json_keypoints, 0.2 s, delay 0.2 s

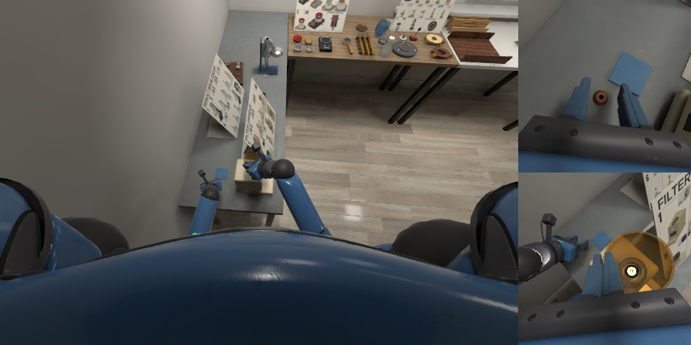R 447 52 286, 44 56 -70, 78 -63 -2, 4. L 466 251 61, 61 20 -77, 32 -95 0, 42. Base. Camera 91 0 988, 42 0 -91, 1 -100 0
{"right": {"points": [395.2, -15.5, 370.1, 438.1, 59.8, 286.2, 456.8, 44.8, 285.7]}, "left": {"points": [392.5, 227.1, 153.1, 475.7, 222.0, 61.4, 455.8, 280.9, 61.1]}, "base": [0.0, 0.0, 0.000]}

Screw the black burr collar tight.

{"right": {"points": [395.1, -15.7, 363.8, 437.6, 59.7, 279.9, 456.3, 44.7, 279.2]}, "left": {"points": [392.7, 227.3, 153.1, 475.9, 222.0, 61.3, 455.9, 280.9, 60.9]}}
